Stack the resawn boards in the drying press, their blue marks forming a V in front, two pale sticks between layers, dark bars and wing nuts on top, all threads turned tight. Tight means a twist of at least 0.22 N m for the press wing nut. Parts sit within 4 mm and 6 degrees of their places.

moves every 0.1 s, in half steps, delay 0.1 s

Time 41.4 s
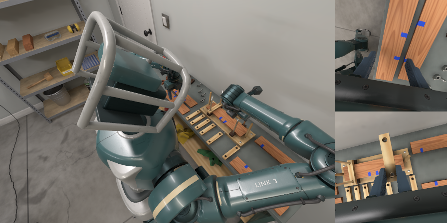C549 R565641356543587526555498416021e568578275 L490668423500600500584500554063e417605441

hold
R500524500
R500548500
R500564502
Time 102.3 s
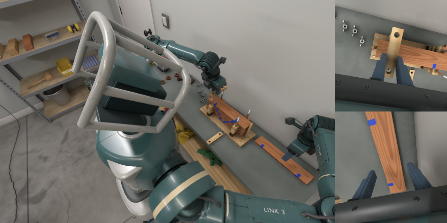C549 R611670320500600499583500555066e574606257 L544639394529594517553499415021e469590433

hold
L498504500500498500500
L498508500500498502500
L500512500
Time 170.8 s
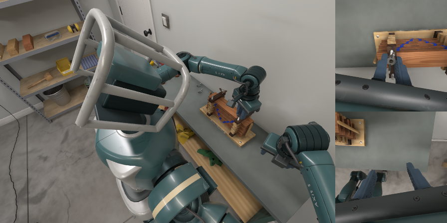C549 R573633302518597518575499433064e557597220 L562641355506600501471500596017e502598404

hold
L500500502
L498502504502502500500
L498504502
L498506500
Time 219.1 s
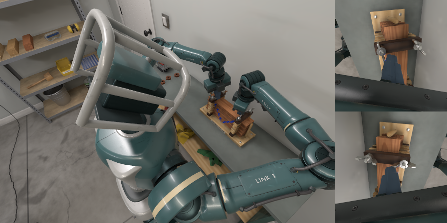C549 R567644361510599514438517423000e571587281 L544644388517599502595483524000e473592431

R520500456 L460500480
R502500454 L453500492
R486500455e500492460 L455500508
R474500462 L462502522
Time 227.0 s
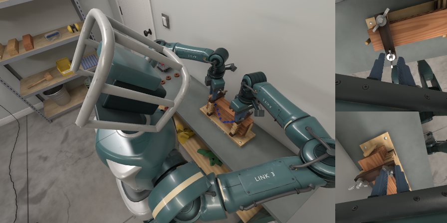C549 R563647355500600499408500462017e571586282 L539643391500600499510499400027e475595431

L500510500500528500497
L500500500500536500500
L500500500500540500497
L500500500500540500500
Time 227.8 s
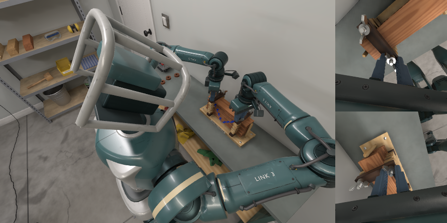C549 R563647355500600499407500463017e571586282 L539646391500600500470499405022e475597432

hold
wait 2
R500496500500494500510 L500500498500508500510
R500490500500486500500 L500496498500508500507
R500478500500470500500 L500480502
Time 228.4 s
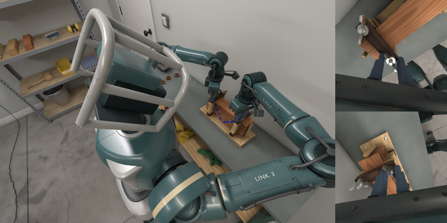C549 R563647355500600499408500461020e571586282 L539647391500600500468499405031e475597432

R500472500500452500500 L502462504500504500497
R500474500500424500500 L513456509500510500500
R502482500500402500500 L526464518500518500500
R502492500500394500500 L549482532500520500500e521488484
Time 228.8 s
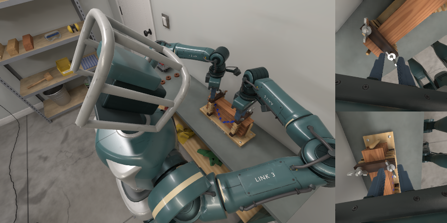C549 R563642355500600499427500432027e571586282 L540640392500600500463500407027e476595431

R500498500500396500500 L566500544500516500500
R500500500502396500500e502506500 L562506540500510500500
R500500500502398500500 L545506530500506500500
R500498500500398500500 L524502516
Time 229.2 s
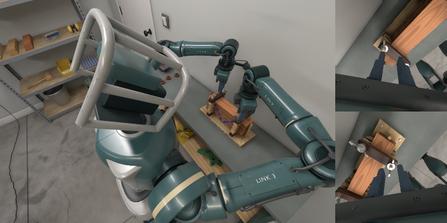C549 R563641355500600499494499400027e571588282 L551638399499600499453499412027e482594426

R500500500500398500500
R500500500500398500500
R500500500500400500500
R500500500500398500500
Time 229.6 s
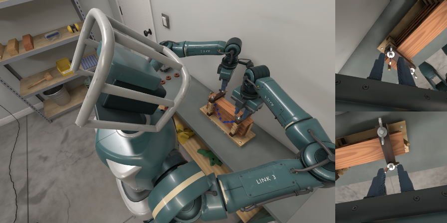C549 R563640355500600499562499422027e572590282 L554639401500600499452499412027e483594425

R500500500500398500500 L500500502
R500500500502398500500
R500500500500398500500
R500500500500400500500e500504502
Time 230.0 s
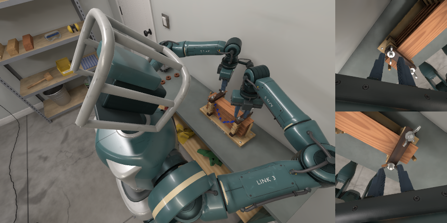C549 R563641355501600499599499485027e572593283 L554639401500600499452499412027e483594425

R500502500500404500500
R500500500500426500500
R500502500500452500500
R500514500500476500500
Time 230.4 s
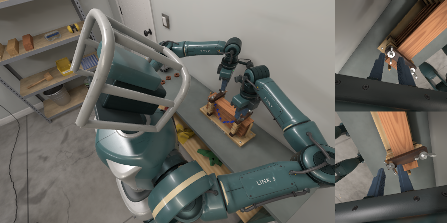C549 R563641355501600499588500548027e573594283 L554639401500600499452499412027e483594425

R500528500
R500530500
R500524500500506500497
R500514500500532500500
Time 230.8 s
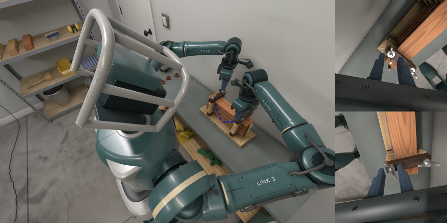C549 R563645355501600499582500557027e573597283 L554639401500600499452499412027e483594425

R500506500500558500497
R500500500500572500500
R500500500500574500497
R500500500500576500500
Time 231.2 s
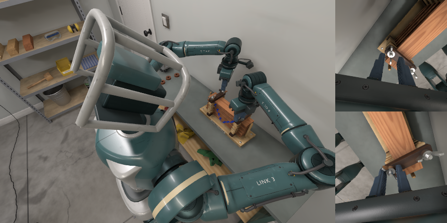C549 R563647355501600499597500526021e573597283 L554639401500600499452499412027e483594425

R502500500500574500500e498488500
R502500500500554500497
R504500498500536500497
hold
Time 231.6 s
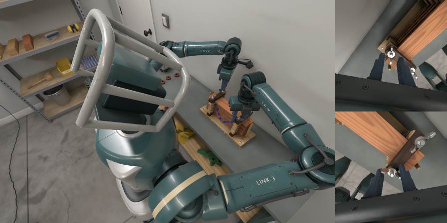C549 R562647356501600499600499491033e573596283 L554639401500600499452499412027e483594425

R503500494498516500497
hold
R503500492498508500497
hold
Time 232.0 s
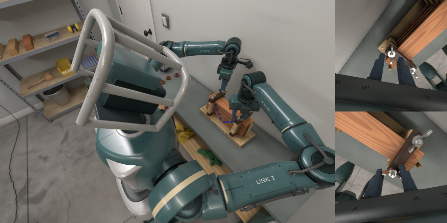C549 R562647356500600500598500482034e573596283 L554639401500600499452499412027e483594425

hold
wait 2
L501500494
hold
L502498496
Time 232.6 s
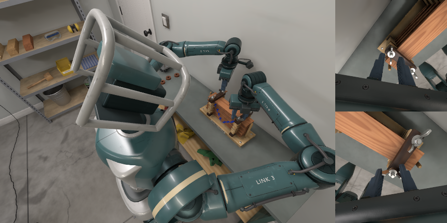C549 R562647356500600500598500480034e573596282 L554639401500600499452499412027e483594425

hold
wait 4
R503500492498502498517
hold
hold
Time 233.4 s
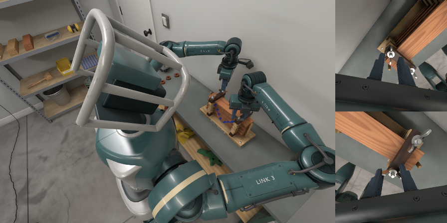C549 R562647356500600500598500480035e573596283 L555638401500600499452499412027e484594425

R500500496
hold
R500486500
R500466500500498500475
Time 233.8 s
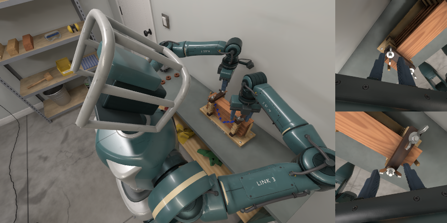C549 R563647355501600499598499479051e573596282 L555638400500600499452499412027e484594425

R500446502500484500500
R498436500498466500500
R500448500500442500500
R500472500500422500500
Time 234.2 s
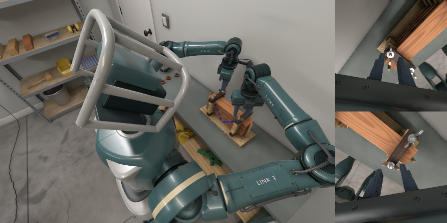C549 R563637355501600499600499490032e572591283 L555638400500600499452499412027e484594425

R500498500500414500500
R500516500500414500500
R500526500500426500500
R500528500500442500500
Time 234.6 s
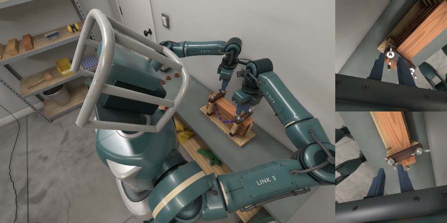C549 R563635355501600499588500547026e572593283 L555638400500600499452499412027e484594425

R500520500500464500500
hold
hold
hold
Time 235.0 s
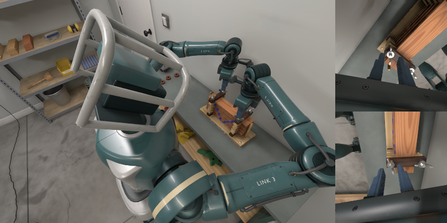C549 R563639355501600499571500571026e573596283 L555638400500600499452499412027e484594425

R500504500500518500500
R500510500500534500500
R500522500500532500500
R500532500500520500500
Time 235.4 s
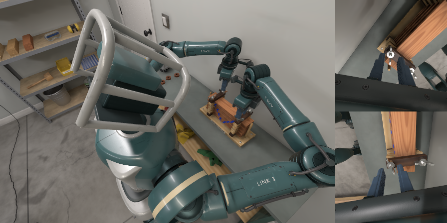C549 R563640355501600499579500562026e573596283 L555638400500600499452499412027e484594425

R500534500500510500500e502508498
R500528500500506500497
R500516500500516500500
R500506500500530500497
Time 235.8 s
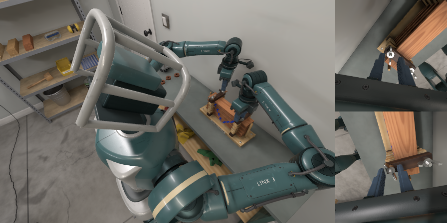C549 R563646355501600499585500553025e573598283 L555638400500600499452499412027e484594425

R500500500500538500497
R500500500500540500497
R500500500500540500497
R500500500500536500497
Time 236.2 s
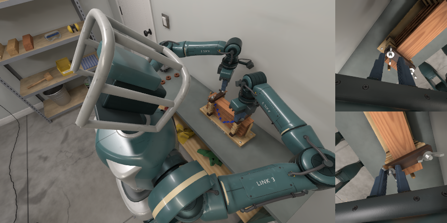C549 R563647355501600499595500531019e573598283 L555638400500600499452499412027e484594425

R500500502500524500500
hold
R500500500500508500506
hold
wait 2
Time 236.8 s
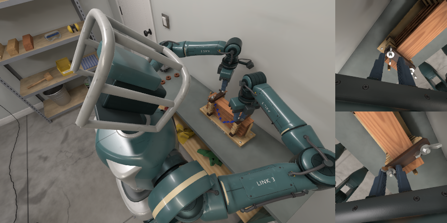C549 R563647355501600499599499516022e573598283 L555638400500600499452499412027e484594425

hold
R500500500500506500510
R500500500500506500507
hold
hold
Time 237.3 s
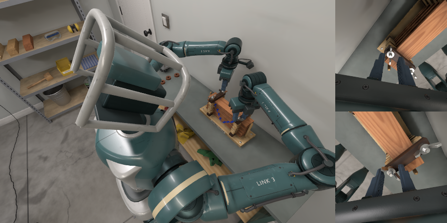C549 R563647355501600499599499514029e573598282 L555638400500600499452499412027e484594425

R500486500
R500464500500498500500
R498452500500480500500
R496458498500450500497
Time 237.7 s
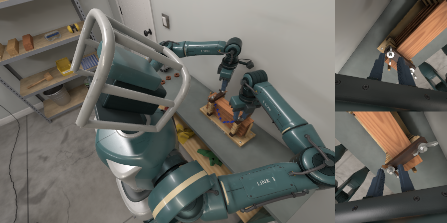C549 R563644355501600499599499514029e573596283 L555638400500600499452499412027e484594425

R500472500500424500500
R506490503500408500500
R519502512500402500500
R530506521500400500500
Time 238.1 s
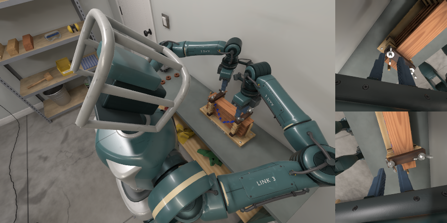C549 R563637356501600499581500559026e573595283 L555638400500600499452499412027e484594425

R541504528500402500500
R549504534500402500500
R554504535500412500500
R547504532500430500500
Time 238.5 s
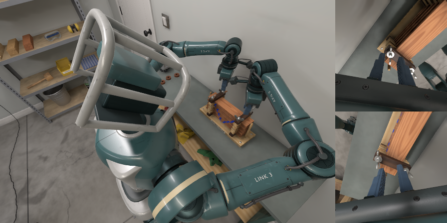C549 R571638361500600499522501598026e572597288 L555638400500600499452499412027e484594425

R532504521500454498500
R513502509500478498500
R504500502
hold
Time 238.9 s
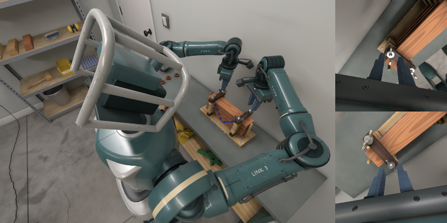C549 R578639365501600498486502599026e570598293 L555638401500600499452499412027e484594425

hold
R500516500502508500500
R498534500502514500500
R500540500500512500500e503512492
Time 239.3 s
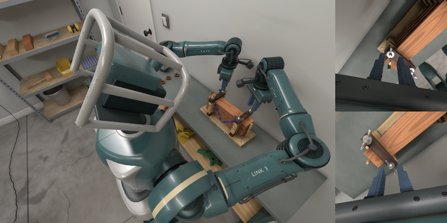C549 R578641365501600499490501599026e571598293 L555638400500600499452499412027e484594425

R500532502500510500497
R500518500500534500500
R500508500500562500497
R500502500500578500500
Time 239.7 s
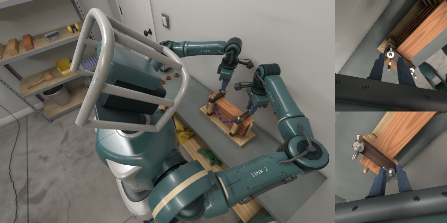C549 R578647365501600499509501600020e571600292 L555638400500600499452499412027e484594425

R500500500500580500497
R498500500500582500500
R500500500502578500497
R500500502502550500500
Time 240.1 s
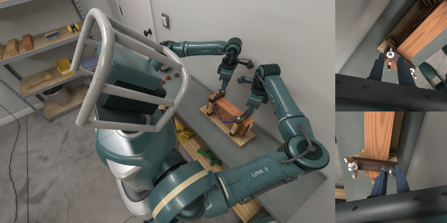C549 R578647365501600499562500579017e571600292 L555638400500600499452499412027e484594425

R500500502500520500497
R500500502500504500497
R500500502500500500497
R500500502500500500513
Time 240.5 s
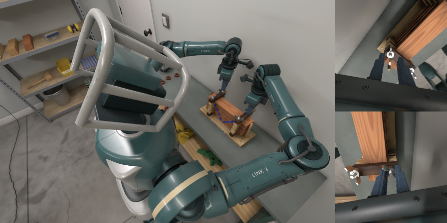C549 R578647365501600499573500568017e571600292 L555638400500600499452499412027e484594425

hold
hold
hold
R500496498
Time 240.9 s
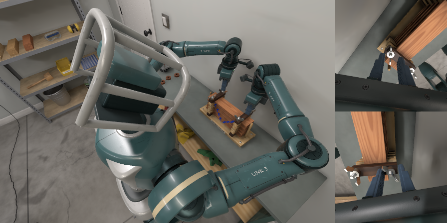C549 R578647366501600499573500568030e571600293 L555638401500600499452499412027e484594425

R500478498
R503458494502500500504
R510440475
R516436452500500500500
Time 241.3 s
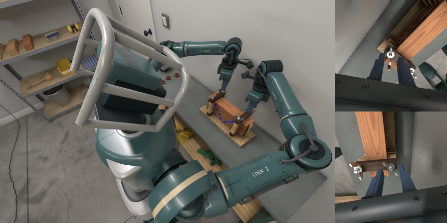C549 R579641364501600500573499568034e571598292 L555638401500600499452499412027e484594425

R515448426
R507468407
R496480396
R484486395e504490397
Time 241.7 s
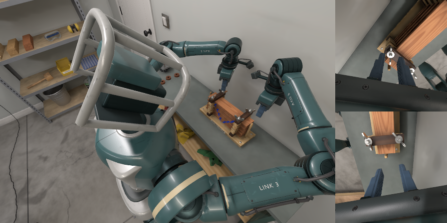C549 R581631348501600500573499568034e573594279 L555638401500600499452499412027e484594425

R474490398e494480396
R469494401e489488401
R465500403e485502407
R463500409
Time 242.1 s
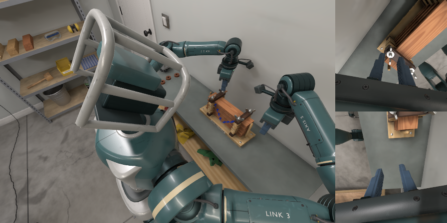C549 R575630327501600500573499568034e572592257 L555638400500600499452499412027e484594425

R467502427
R475502450
R488502475
R495500492
